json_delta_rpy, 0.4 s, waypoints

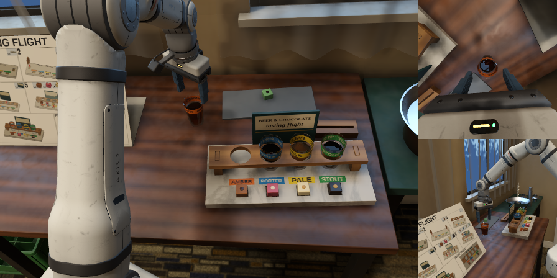R 606 181 114, 0 0 -100, 18 98 0, 70. Base. Camera 31 -256 789, 52 37 -77, 47 -88 -10

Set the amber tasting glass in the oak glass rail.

{"arm": {"position": {"x": -0.7, "y": 0.4, "z": -11.3}}, "base": {"forward": 0.2, "left": 0.0, "turn_left": 0.0}}
